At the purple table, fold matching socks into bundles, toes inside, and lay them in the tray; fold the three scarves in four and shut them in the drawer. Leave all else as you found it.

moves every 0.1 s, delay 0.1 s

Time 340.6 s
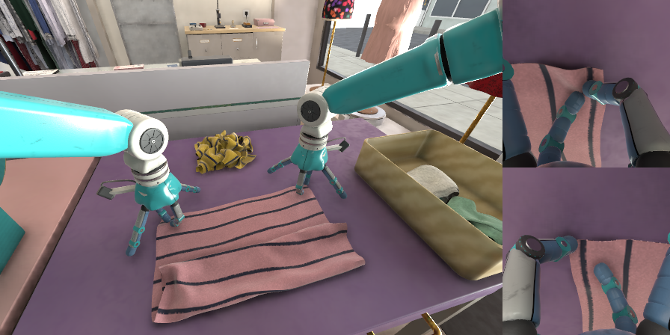C538 R532593356501600500451500413027t500480623i596500608m500520623r404500608e571498311 L453593328500600500413500549000t500502619i593500611m500490621r404500609e426502272 E485538

Lm500509497
Lm500510495
Lm500510495
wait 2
Rt500511500m500494501
Rt500512499m500491499
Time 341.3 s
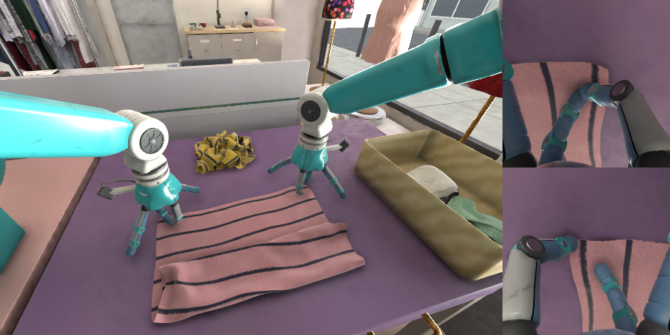C538 R532593356501600500451500413027t500480623i596500608m500520623r404500608e571498311 L453593328500600501413500549000t500502620i593500611m500493621r404500609e426502272 E485538

Rt500513497m500491498
Rt500514494m500489496
Rm500490496
Rt500507497m500490496
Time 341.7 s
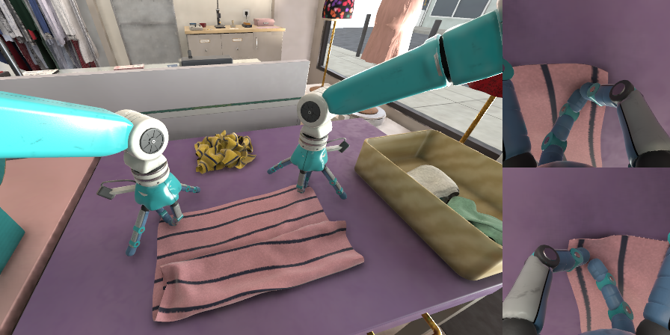C538 R532593356500600499451500413000t500497619i596500608m500510621r404500608e571498311 L453593328500600500413500549000t500502620i593500611m500493621r404500609e426502271 E485538

Rm500490496
hold
Rm500490495
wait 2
R501495499 L500495499
R501492499 L500492499e496493504
